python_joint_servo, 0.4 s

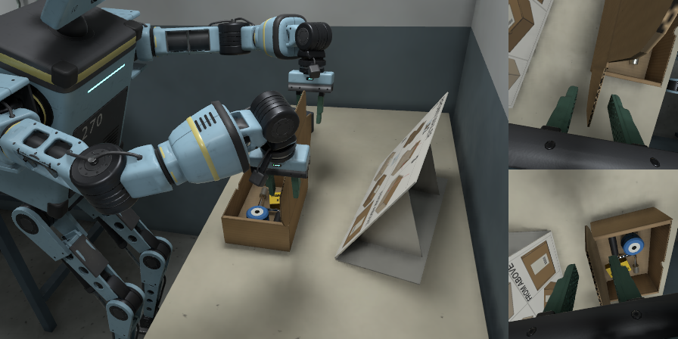R joints 107 25 -70 62 -91 94 -53, 630 -163 208, -1 26 -97, -100 0 1, 41. L joints 108 24 -72 61 91 -94 -53, 630 153 214, -1 -26 -97, -100 1 1, 40. Torso joints 438. Base. Camera 810 -891 771, -26 79 -56, 96 27 -8
right.servo_j([1.864, 0.429, -1.216, 1.082, -1.590, 1.646, -0.926])
right.gripper.move(0.041)
left.servo_j([1.891, 0.411, -1.248, 1.068, 1.582, -1.638, -0.922])
left.gripper.move(0.040)
torso.move(0.438)
base.move(0.000, 0.000, 0.000)

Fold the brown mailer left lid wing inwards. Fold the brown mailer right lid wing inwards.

right.servo_j([1.864, 0.430, -1.216, 1.086, -1.590, 1.646, -0.924])
right.gripper.move(0.001)
left.servo_j([1.888, 0.414, -1.248, 1.075, 1.581, -1.634, -0.910])
left.gripper.move(0.000)
